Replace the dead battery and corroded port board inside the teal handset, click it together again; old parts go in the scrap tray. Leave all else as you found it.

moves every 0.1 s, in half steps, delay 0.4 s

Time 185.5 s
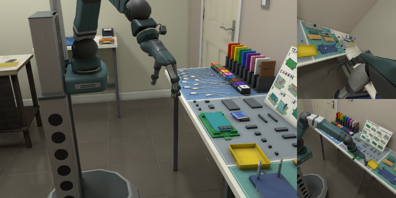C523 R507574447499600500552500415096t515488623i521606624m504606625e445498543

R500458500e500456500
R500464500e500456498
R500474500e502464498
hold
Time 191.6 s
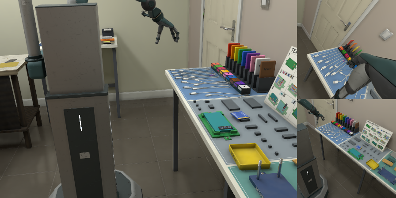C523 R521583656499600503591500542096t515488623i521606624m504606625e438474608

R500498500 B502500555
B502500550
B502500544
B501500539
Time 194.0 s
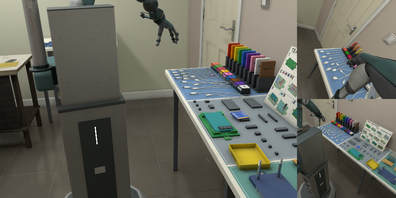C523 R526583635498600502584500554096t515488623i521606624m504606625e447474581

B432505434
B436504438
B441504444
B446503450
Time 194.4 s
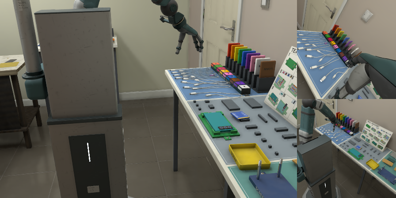C523 R547583583499600503594500535096t515488623i521606624m504606625e459474547

R500500500500500500500 B454503457
B462502465
R498500502 B471502473
B480501483
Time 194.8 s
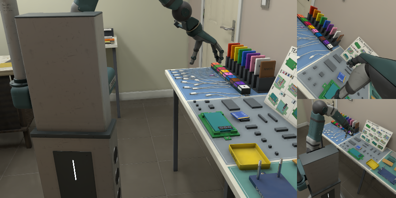C523 R557583536499600503598500518096t515488623i521606624m504606625e463474515

R499500504 B490501491
R501500504
hold
hold
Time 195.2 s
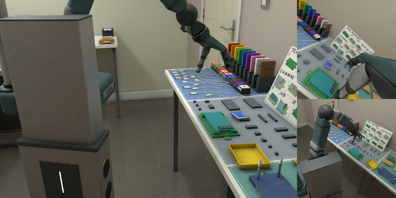C523 R558583509500600503600500508096t515488623i521606624m504606625e463474495

hold
hold
hold
hold
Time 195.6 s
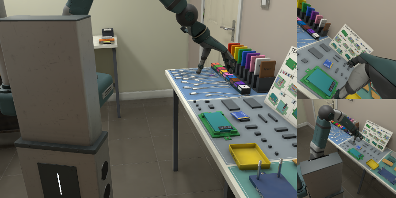C523 R558583508500600503600500508096t515488623i521606624m504606625e462474492

R502510502 B500500500
R505524503
R507540505500498500500
R509552507
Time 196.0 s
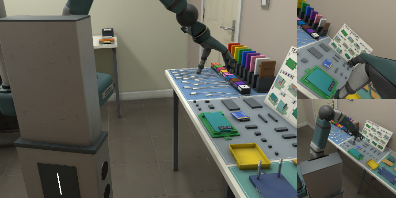C523 R558583507500600503600500507096t515488623i521606624m504606625e462474492

R512566510500498500500
R514576512
R514582512500498500500
R514580512
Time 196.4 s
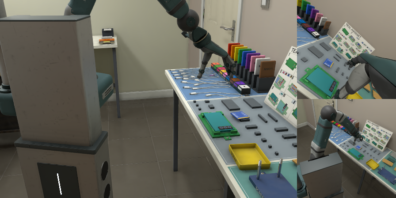C523 R559588508499600503600500508096t515488623i521606624m504606625e466475492

R514570510500498498500
R512556508
R507540505
R505526503
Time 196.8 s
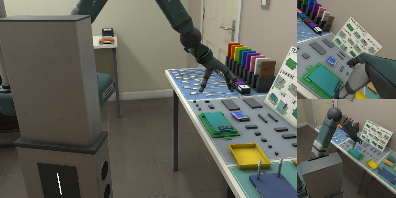C523 R562604510499600503600501509096t515488623i521606624m504606625e478481494

R500514502
R500506502500500500500
hold
R500498500
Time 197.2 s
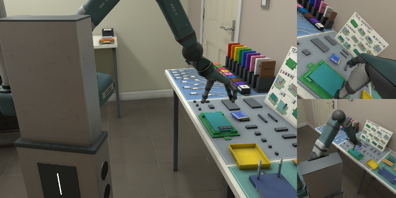C523 R564615511500600503599500510096t515488623i521606624m504606625e488488496

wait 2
R500510500t500505501i500495501m500495500
R502522502
R506538501i500494501m500495500
R508548501t500502500i500499500m500499500
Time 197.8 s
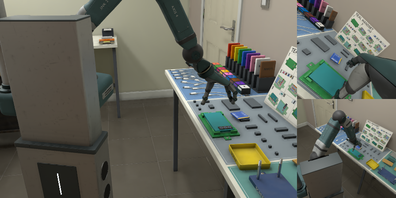C523 R564616512500600503599500510096t515488623i521606624m504606625e489489497

R508550501t500507501i500496501m500499500
R507548503t500502500i500499500m500497500
R504538501t500505501i500497500m500498500
R504526501t500498500i500501500m500498500
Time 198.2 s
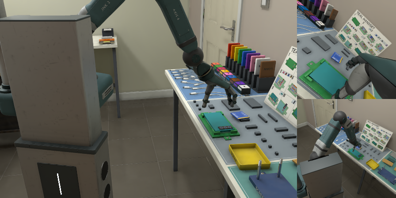C523 R565620512499600503599500510093t515493624i521600625m504602625e492492497

R502512500i500501500
hold
hold
R500508500
